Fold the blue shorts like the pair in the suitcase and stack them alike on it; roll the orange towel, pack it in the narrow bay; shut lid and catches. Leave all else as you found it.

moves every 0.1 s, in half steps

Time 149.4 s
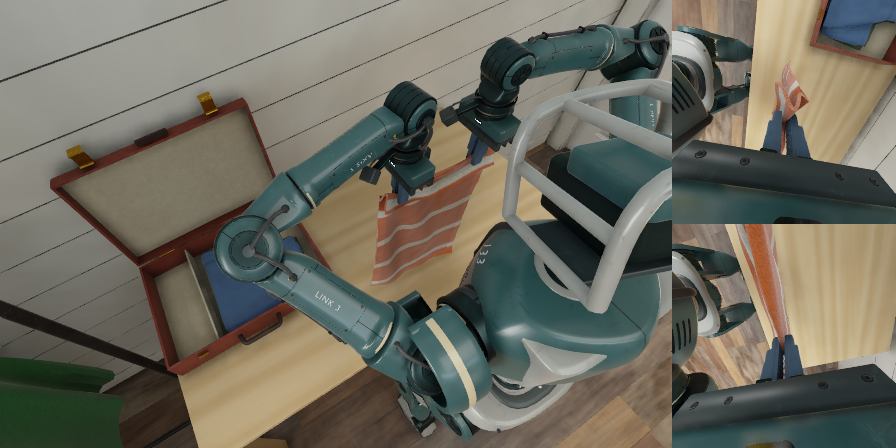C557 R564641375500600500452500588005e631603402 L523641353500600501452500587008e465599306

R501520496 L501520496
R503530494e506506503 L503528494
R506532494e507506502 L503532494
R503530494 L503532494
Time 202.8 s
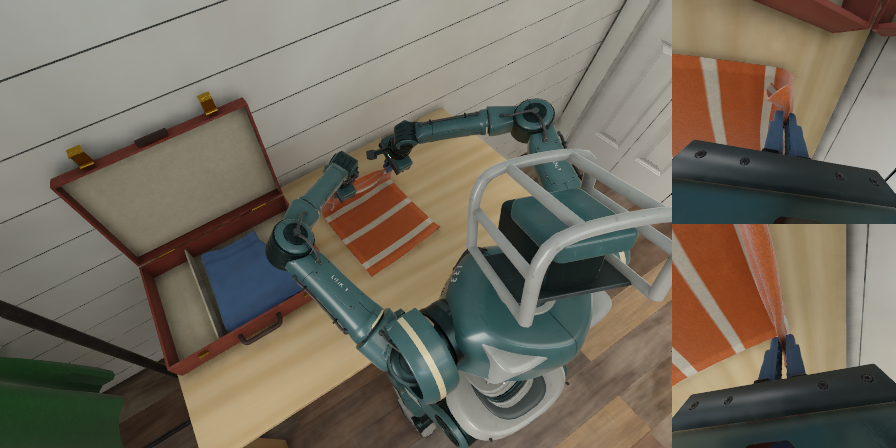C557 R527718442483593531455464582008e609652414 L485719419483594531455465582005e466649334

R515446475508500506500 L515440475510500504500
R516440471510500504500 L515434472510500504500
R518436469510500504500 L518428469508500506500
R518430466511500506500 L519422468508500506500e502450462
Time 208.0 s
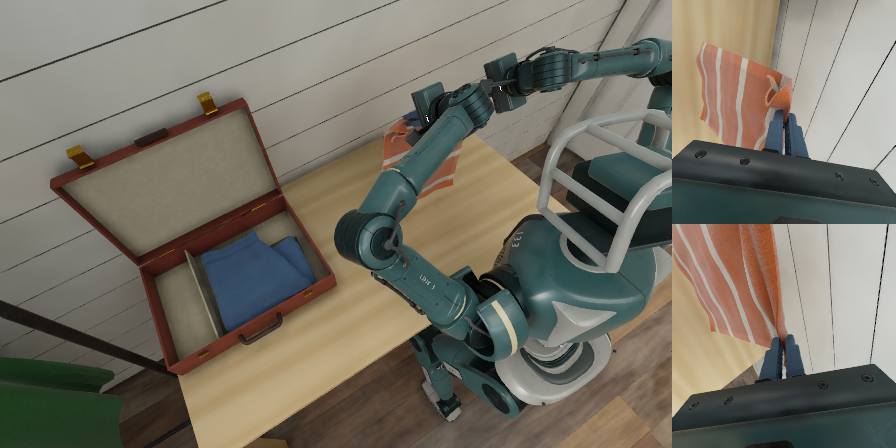C557 R576643433464567565468426559007e668619411 L534641409464567565468426559005e505616317

hold
hold
hold
hold
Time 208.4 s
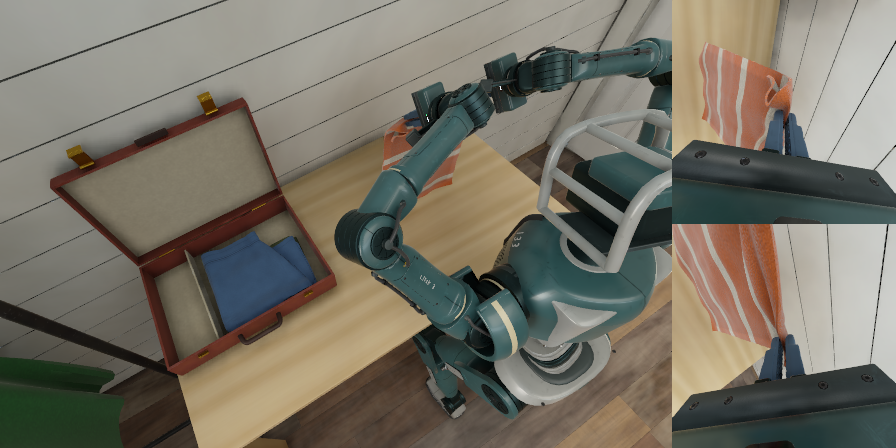C557 R576643433464567565468426559007e668619411 L534641409464567565468426559005e505616317

hold
hold
hold
hold
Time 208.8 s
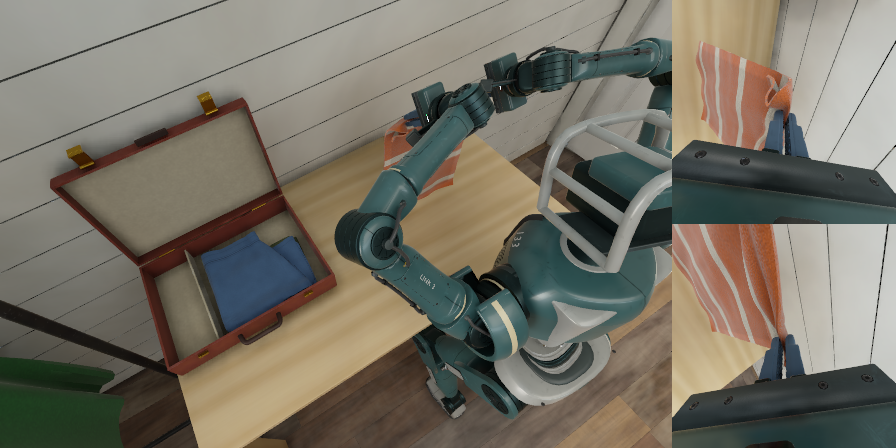C557 R576643433464567565468426559007e668619411 L534641409464567565468426559005e505616317

hold
hold
hold
R504506501499500499500 L504504501499500499500
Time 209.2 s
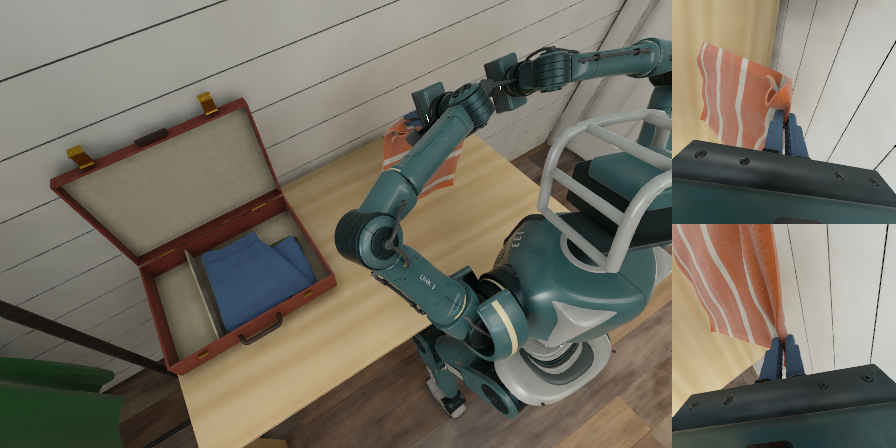C557 R576643433464567565468426559007e668619411 L534641409464567565468426559005e505616317

R510512502497500497500 L507510502496500499500
R513518502494500497500 L511516503494500497500
R514520503494500497500 L513518502494500497500
R513520502494500497500 L513520502494500497500
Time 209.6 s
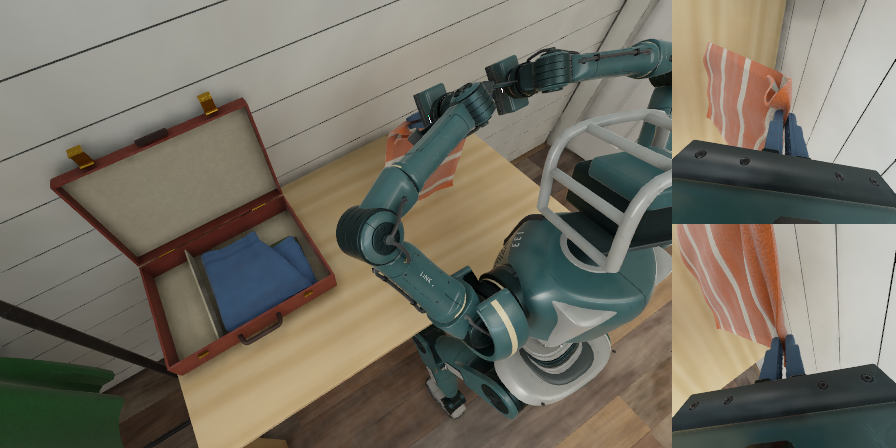C557 R578646433465570563467428561007e670620412 L536644410466570563467428561005e506616319

R511524500494500494500 L510520499494500497500
R511528492490500493500 L511524492492498494500
R513532485486500491500 L513530485486500491500
R517534475483500491500 L517534475482500490500
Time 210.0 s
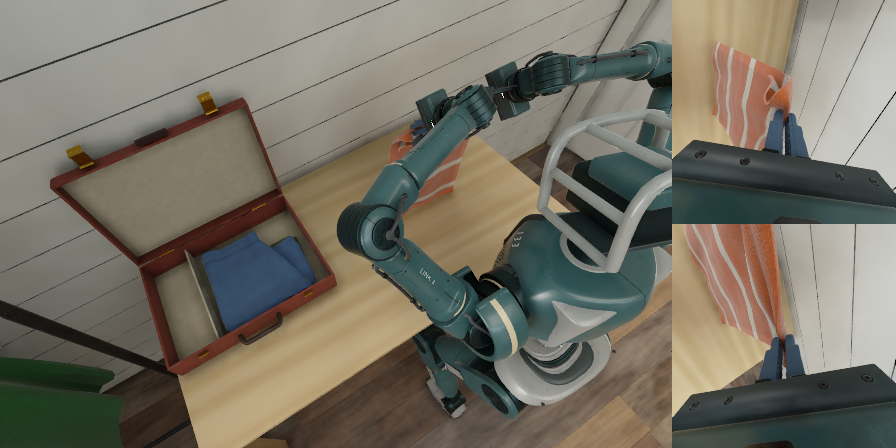C557 R581652432468575558463434566007e671622414 L538649408468575558464434566005e506616321

R522538465482500490500 L520538466482500490500
R526542458482500490500e507502499 L525540457483500491500
R528544454482500490500 L528544454482500490500
R529548450482500490500 L529548450482500490500e496502496
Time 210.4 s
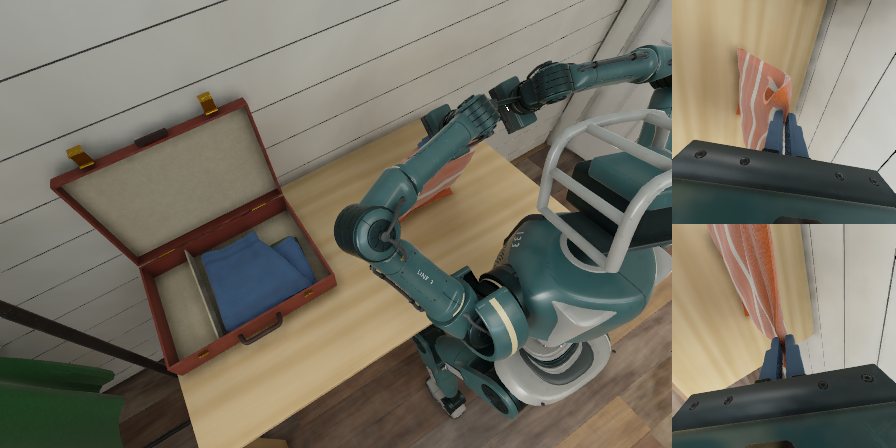C557 R586661423474584547459446574007e673623414 L543657400474584548460445573005e505617321

R529550450482500490500 L529550450482500490500e496502496
R529552450482500490500 L529552450482500490500e496504499
R528552451482500490500 L528554454482500490500
R525554457482500490500 L525556459482500490500
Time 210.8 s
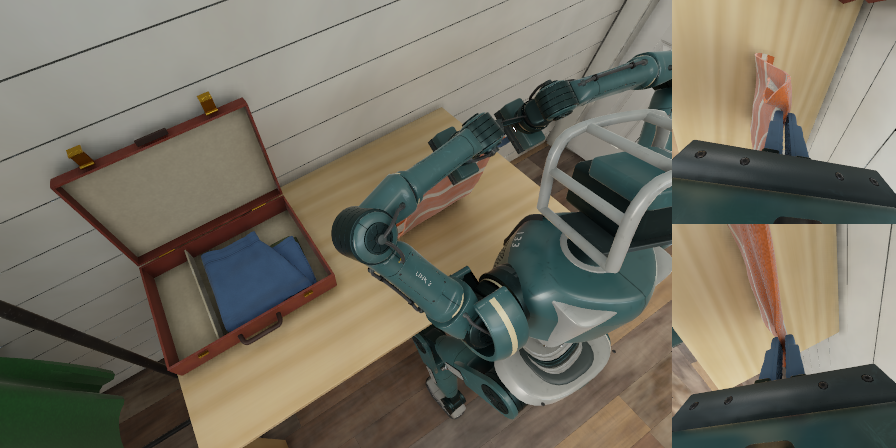C557 R592671413480591536456459580007e674625415 L549668390480591537456458580005e504618320

R520554464482500490500 L520556464482500490500
R516556473482500490500 L516556471482500490500
R510556482483500491500e493514513 L510556482483500491500
R504558493487500493500e490514513 L503558494487500493500
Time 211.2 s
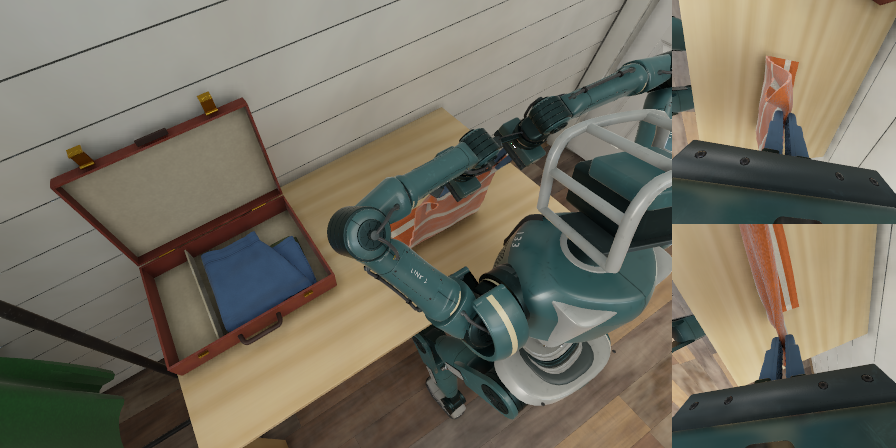C557 R595683407486596525454472584006e673628418 L553680383486596525454471584005e501622323

R499560504492500494500e486518517 L497560506493500496500
R493564513494500497500e484524521 L491564514494500497500
R490566518496500499500e483526522 L488566522494500497500
R488564522496500499500e481526521 L485566525
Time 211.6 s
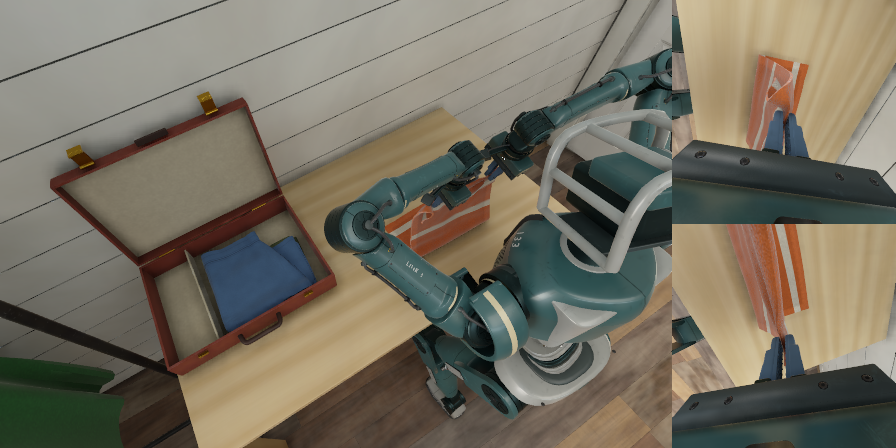C557 R594696409489597520453477585006e670633422 L551694386489597520453477585005e500626329

R487562524496500499500 L484564527496500499500
R485558528497500497500 L482560531e495526530
R482556534497500497500 L480558536499500499500e498526530
R478554538 L478558541499500499500e498528530
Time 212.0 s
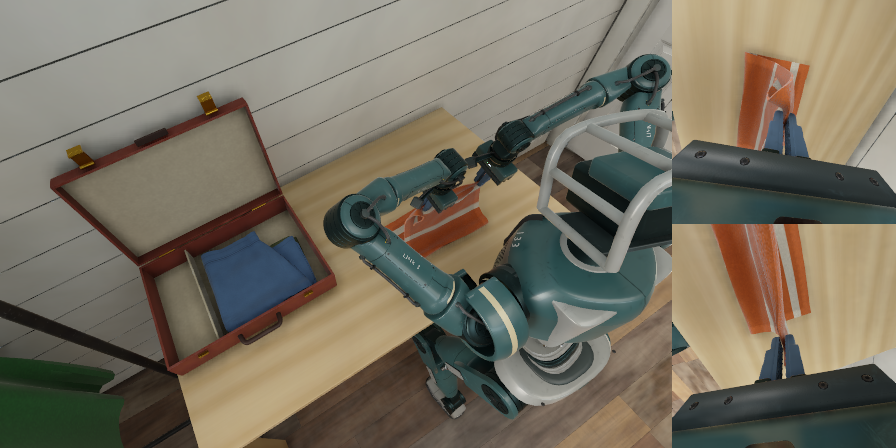C557 R591709415491598518453480586006e666638427 L548707392490598518453479586005e499632335

R475554543497500500500 L474558545e498534532
R475556549 L469558552499500499500e497536534
R471554553499500499500 L468556556499500499500
R469554555499500499500 L466556557497500500500
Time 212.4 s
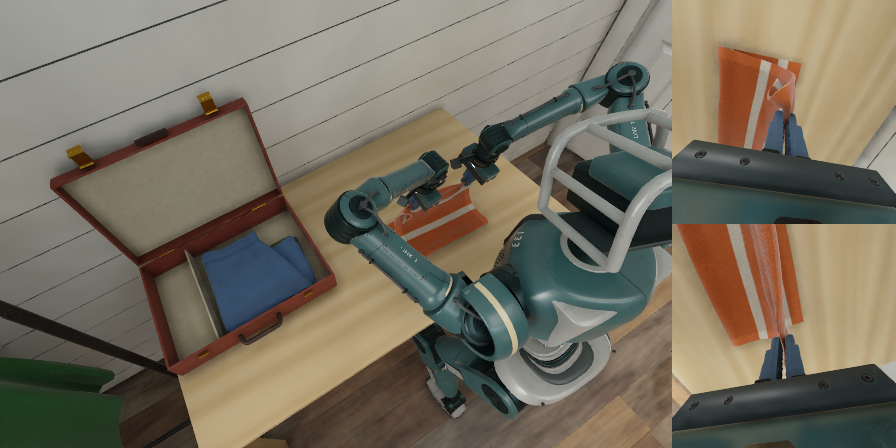C557 R585721425491598516453481586006e660645430 L542719403491598517452481586005e498639343

R469552557 L468554559497500500500
R469550557499500499500 L466552560499500499500
R469548557 L466550560499500499500
R469544555497500500500e467530506 L468548556499500499500
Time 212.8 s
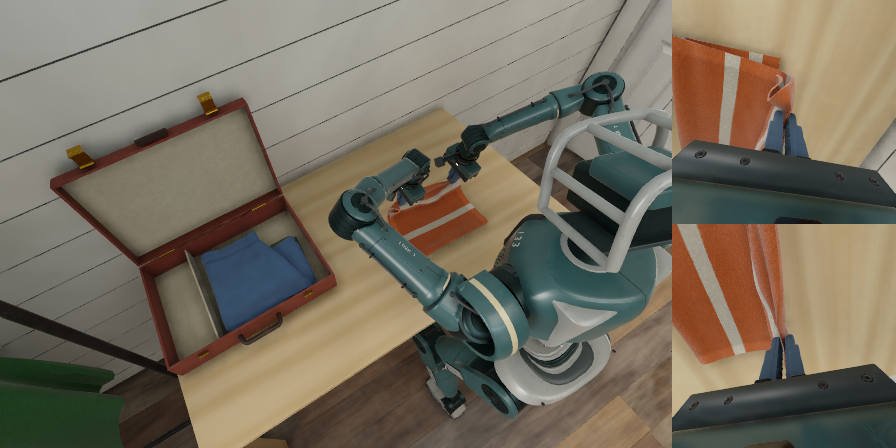C557 R579731437492599515453483586006e653653433 L535730416492599515452483586005e499649350

R471542553497500500500e469528505 L471544553499500499500
R475536549499500499500e467526504 L472538549499500499500
R477532542499500499500 L474534545499500499500
R481528535 L478532538
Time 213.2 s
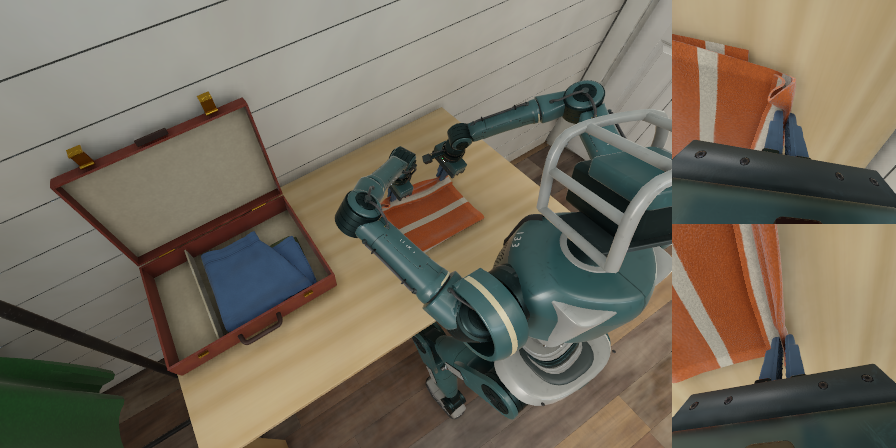C557 R573739447493599513453485587006e646659434 L529739426493599513452485586005e502657356

R484524529499500499500 L481526532499500499500
R488518522496500499500 L485522525496500499500
R490516518494500497500 L488520520494500497500
R493514515494500497500 L491516517494500497500
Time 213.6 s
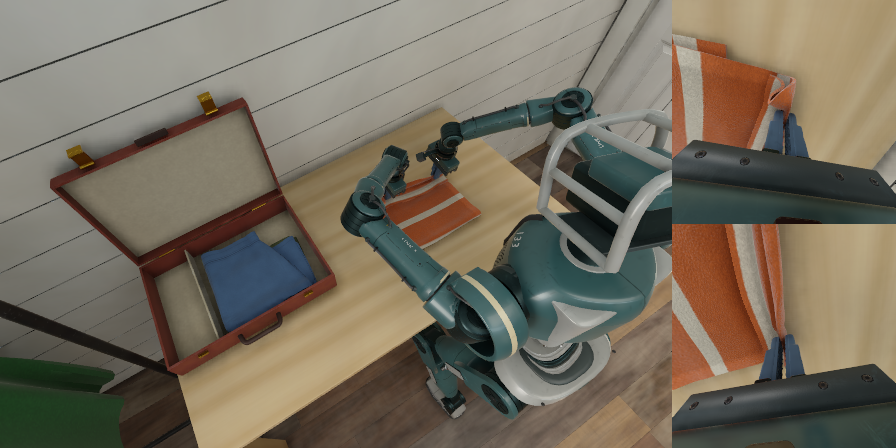C557 R570744452494599510452488587006e642663434 L526744432494599511452488587005e504663360

R493512513496500496500 L490514515494500497500
R496508510494500497500 L494512511494500497500
R497508506494500497500 L497510508494500497500
R499504504 L499504504
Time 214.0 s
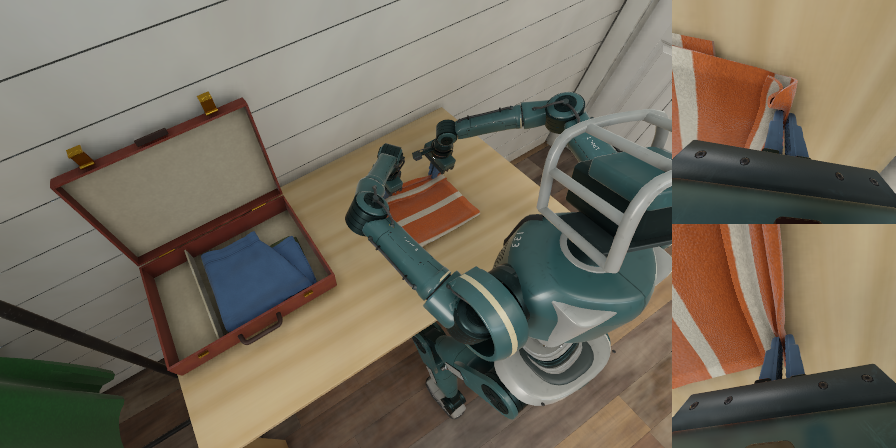C557 R569746455496600507452492587006e639666434 L525747435496600507452492587005e507667363

L499502501
hold
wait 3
L497500500
hold
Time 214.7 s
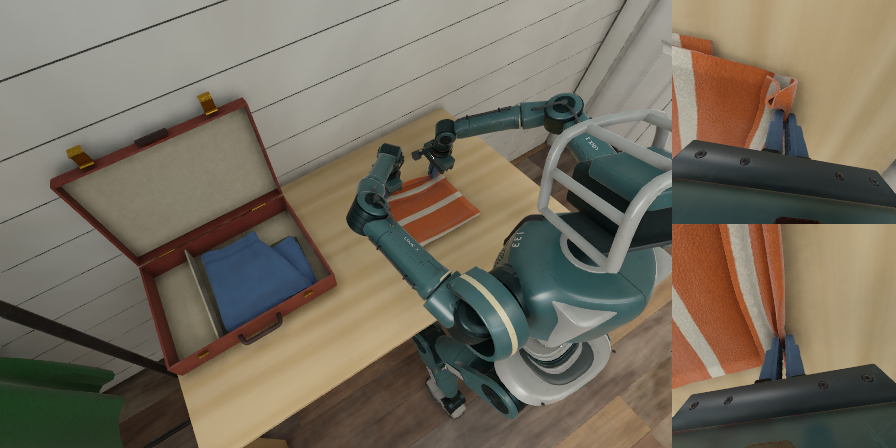C557 R569746455496600506452493587006e639666434 L525747435497600507452493587005e507667363

hold
hold
R501504501499500499504 L499500501497500500510
R501502501499500499515 L499500501497500500516
